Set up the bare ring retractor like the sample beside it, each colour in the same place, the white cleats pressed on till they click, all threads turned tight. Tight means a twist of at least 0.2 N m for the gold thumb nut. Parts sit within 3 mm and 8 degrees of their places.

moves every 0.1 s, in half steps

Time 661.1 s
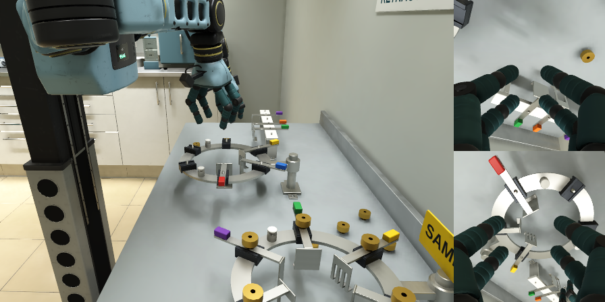C523 R492555424508599513416500554049t519468631i519533631m481532631r481468631e454499348 L503577501523597511454501589021t518519631i519481631m481481631r481519631e477501566

hold
hold
hold
hold
R498506502e502508500 L498506502e500508500
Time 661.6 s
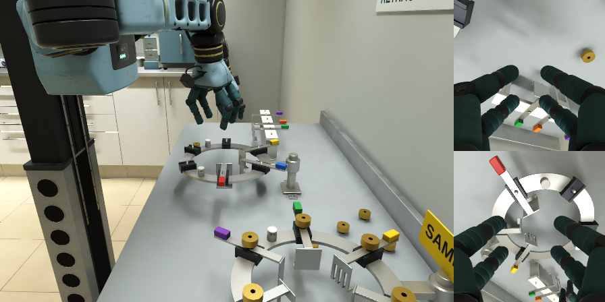C523 R492555424508599513416500554049t519468631i519533631m481532631r481468631e454499348 L503577500523597511454500589021t518519631i519481631m481481631r481519631e477501566

R498522500e502522500 L498522500e500522500
R498540500e502538500 L498540500e500540498
R498556500e502550500 L498556500e502550498
R498552502e502548500 L500552502e502548498
R498542502e502540500 L500542502e500540498
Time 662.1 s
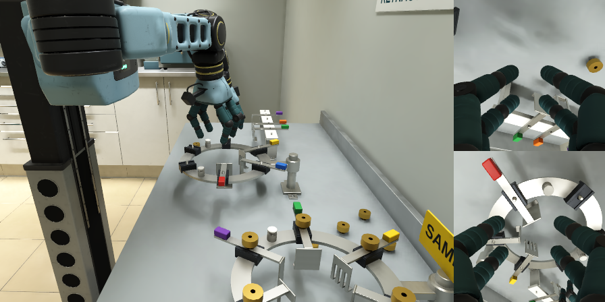C523 R492565424508599513416500554049t519468631i519533631m481532631r481468631e454506348 L503586500523597512454500589021t518519631i519481631m481481631r481519631e477508565

R498538502e502538500 L498538500e500538498
R498538500e500540500 L496538499e500540500
R498536500e500542500 L496536499e500542500
R498522500e500534500 L498522500e498532502
hold
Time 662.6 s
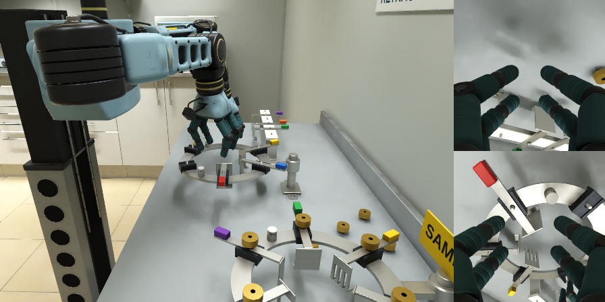C523 R492572424508599513416500554049t519468631i519533631m481532631r481468631e454515348 L503593500523597511454500589021t518519631i519481631m481481631r481519631e477517566

hold
L498500502
hold
hold
R497494477 L507484505500498500500t500501500i500499500m500499500r500501500
R497486449 L515468508500488500500
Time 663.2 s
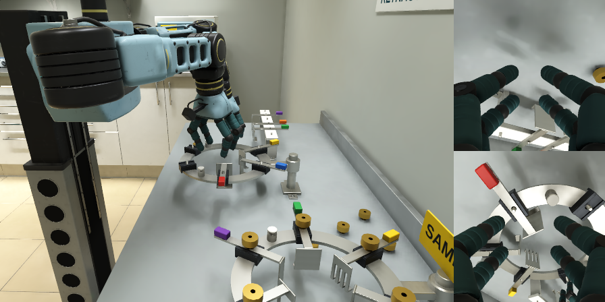C523 R492571422508599513416500554049t519468631i519533631m481532631r481468631e453516348 L504592501522597512453500588022t518519631i519481631m481481631r481519631e477517566

R494476410 L527464510500452500500
R492468386 L535472511500414500500i500499500
R493470388 L539482513500384500500
R495476408 L539486513500372500500
R497486447498500500500 L536488515500370500500
